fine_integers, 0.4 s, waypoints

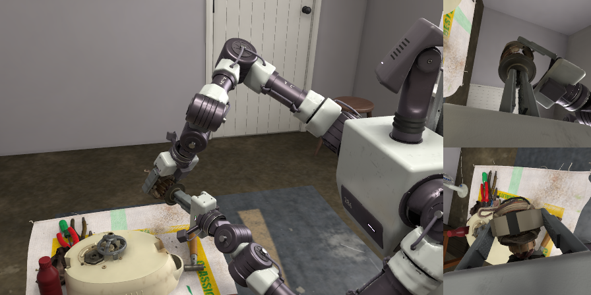R 567 -319 212, 39 -39 -83, -85 -49 -18, 85. L 529 -257 214, 48 -87 8, -3 7 100, 7. Camera 657 718 828, -23 -87 -43, -97 24 2
56739,-31859,21174,24661,-15097,8472,8477,52940,-25673,21433,14529,3815,4039,719

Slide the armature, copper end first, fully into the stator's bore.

56701,-31791,21353,24747,-15050,8441,7495,53008,-25719,21309,14511,3806,4061,26
